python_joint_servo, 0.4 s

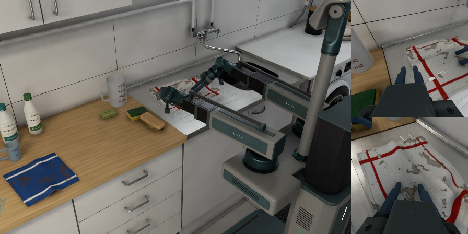R joints 3 98 98 36 -66 -61, 751 -78 16, 44 51 -74, 76 -65 0, 48. L joints 7 56 63 41 -41 -49, 757 155 73, 80 -33 -50, -38 -92 0, 20. Torso joints 548. Camera -625 1175 1073, 65 -53 -55, -63 -78 0
right.servo_j([0.050, 0.098, 0.098, 0.624, -1.144, -1.057])
right.gripper.move(0.048)
left.servo_j([0.124, 0.056, 0.063, 0.712, -0.718, -0.852])
left.gripper.move(0.020)
torso.move(0.548)

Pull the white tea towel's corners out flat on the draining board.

right.servo_j([0.120, 0.091, 0.091, 0.646, -1.186, -1.119])
left.servo_j([0.070, 0.051, 0.058, 0.733, -0.744, -0.888])
left.gripper.move(0.043)
